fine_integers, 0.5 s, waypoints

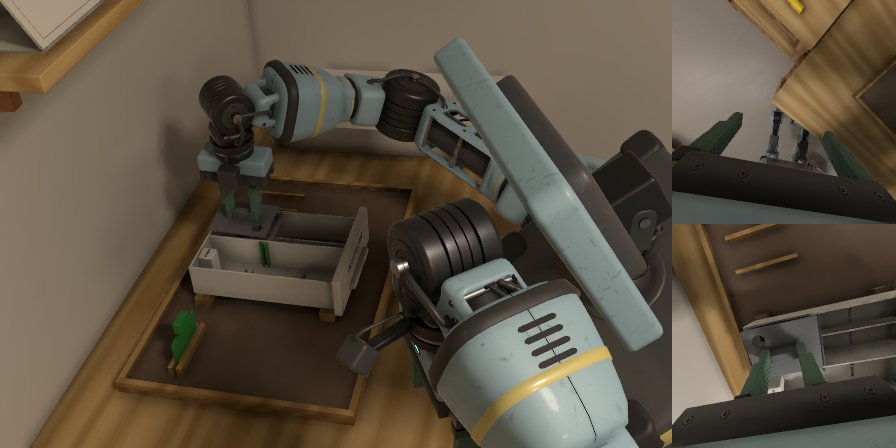R 534 -518 111, 1 -8 -100, -89 45 -4, 35. L 412 131 282, 0 0 -100, 0 -100 0, 110. Base. Camera 586 615 903, -14 -79 -60, -97 23 -7
53380,-51849,11112,16251,-26488,1064,3476,41206,13147,28182,31406,27,7,11000,0,0,0

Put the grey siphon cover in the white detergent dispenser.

53320,-51511,10439,16270,-26520,941,0,41203,13140,28182,31406,27,7,11000,-5,-3,-1
